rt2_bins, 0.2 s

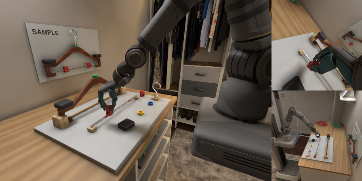R 475 162 937, 0 0 -100, 98 17 0, 13, tips 13 26 104, 18 52 105, 3 51 105. Base. Camera 163 520 1166, 45 -83 -33, -88 -48 0

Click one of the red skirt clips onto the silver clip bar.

0 146 121 130 129 128 111 254 128 128 128 128 128 128 128 128 128 128 128 128
